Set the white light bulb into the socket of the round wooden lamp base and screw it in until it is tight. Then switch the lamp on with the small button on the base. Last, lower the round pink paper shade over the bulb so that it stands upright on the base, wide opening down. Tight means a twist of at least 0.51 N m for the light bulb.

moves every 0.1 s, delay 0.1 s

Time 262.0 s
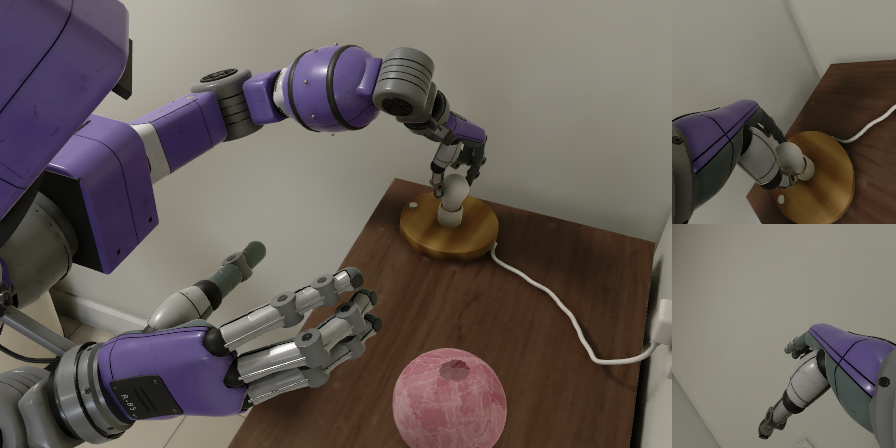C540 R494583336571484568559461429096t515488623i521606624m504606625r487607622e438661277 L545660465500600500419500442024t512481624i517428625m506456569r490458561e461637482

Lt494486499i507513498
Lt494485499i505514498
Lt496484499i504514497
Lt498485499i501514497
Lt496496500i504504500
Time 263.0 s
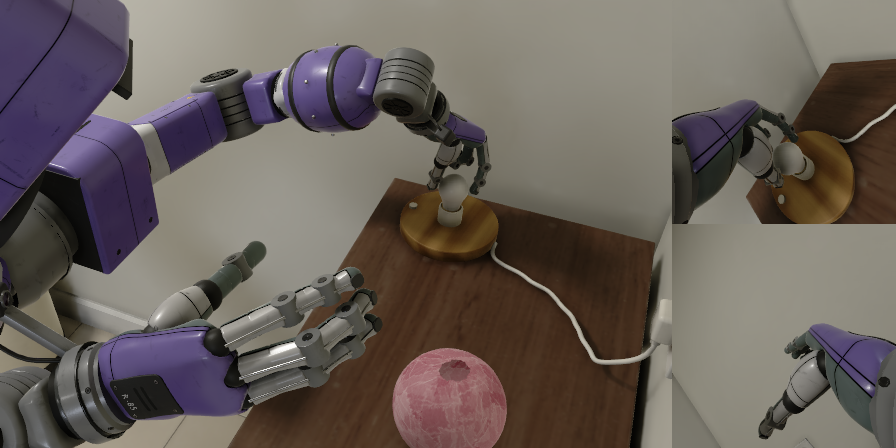C540 R494583336571484568559461429096t515488623i521606624m504606625r487607622e438661277 L545660466500600500419500442019t493477624i535431625m506456569r490458561e461637482

Lt518508500i482493500
Lt514503499i486498499
Lt508496499i494505499
Lt503490499i499510499
Lt502488499i501512499
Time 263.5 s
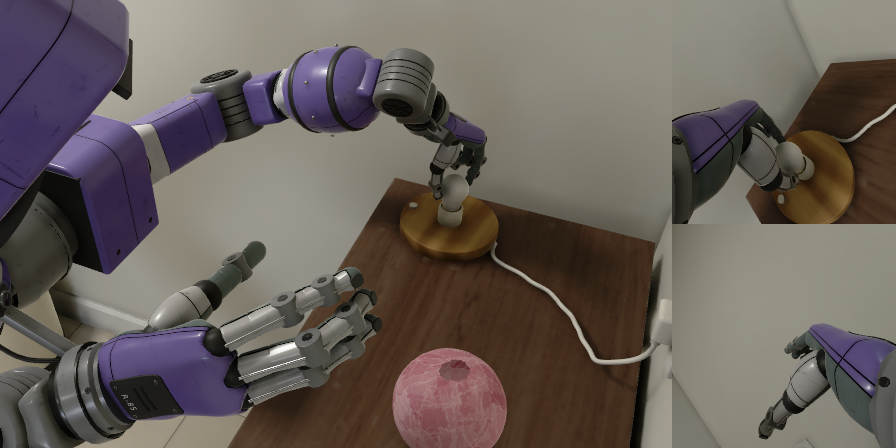C540 R494583336571484568559461429096t515488623i521606624m504606625r487607622e438661277 L545660466500600500419500442027t514483624i515426625m506456569r490458561e461637482

Lt498489499i501511499
Lt497490498i503511498
Lt495489498i504511497
Lt495488498i506512497
L500500500t494487499i506513498
Lt494486499i506513498
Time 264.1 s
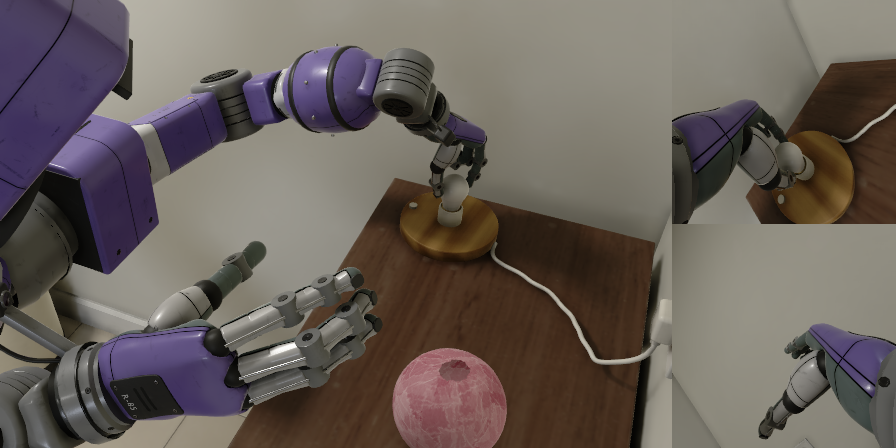C540 R494583336571484568559461429096t515488623i521606624m504606625r487607622e438661277 L545660465500600500419500442024t509481624i520428625m506456569r490458561e461637482

Lt495485499i504514498
Lt497484499i502514497
Lt499485499i500513497
Lt496498500i504502500
Lt495501500i504498500
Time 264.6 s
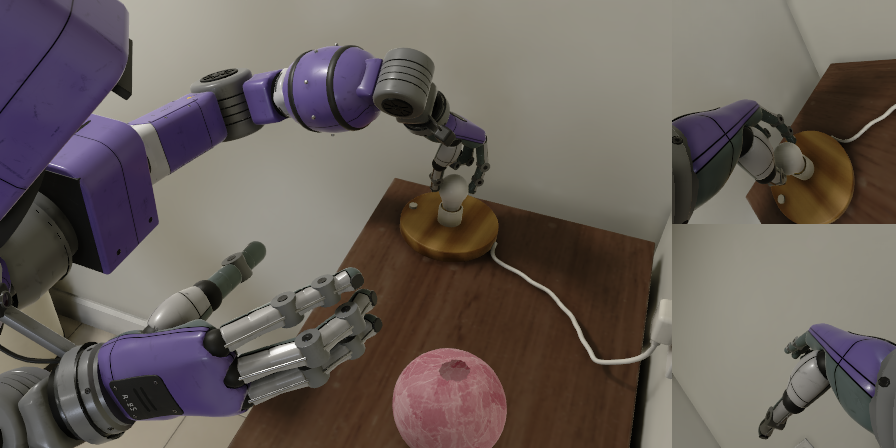C540 R494583336571484568559461429096t515488623i521606624m504606625r487607622e438661277 L545660465500600500419500442015t497475624i532435625m506456569r490458561e461637482

Lt497503500i503497500
Lt503506500i497494500
Lt512508500i489492500
Lt518509500i483492500
Lt516506500i484495500
